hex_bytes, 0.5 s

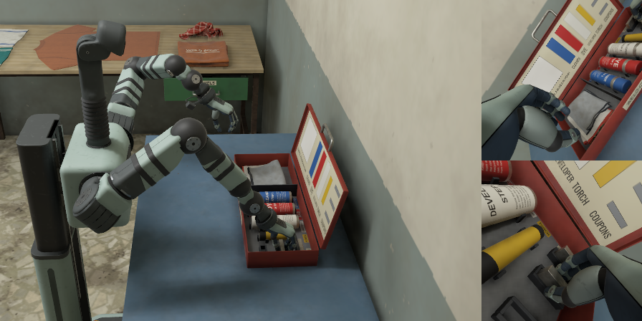R 156 1099 1322, 3 100 -3, 99 -2 12, 11, tips 13 25 105, 18 49 106, 3 49 106, -11 48 102. L -29 907 1709, 9 100 -1, -99 9 9, 23, tips 13 -21 104, 18 -57 105, 3 -57 105, -11 -57 103. Base. Camera 1132, 1 52 86, 100 -3 0

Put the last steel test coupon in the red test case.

8047F87D9800800800C207FE7F37F67F483C7F78008397F47FF84C7FF800800800800800800B72800800800800800800800800800800800800800800800
